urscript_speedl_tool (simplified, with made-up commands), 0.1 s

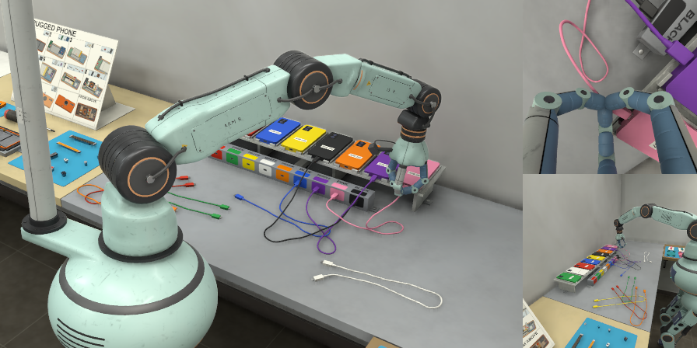R 348 935 1422, -8 99 -8, 47 11 87, 3, tips 0 -14 132, 7 -2 132, -8 -2 132. Base. Camera 1019, 0 53 85, 100 0 0

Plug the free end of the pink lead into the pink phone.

speedl(in_tool([0.003, 0.009, -0.003, 0.00, 0.00, 0.00]), a=5)
rq_move(255)
set_thumb([0.000, 0.000, 0.000])
set_index([0.000, 0.000, 0.000])
set_middle([0.000, 0.000, 0.000])
set_base([0.000, 0.000, 0.00])
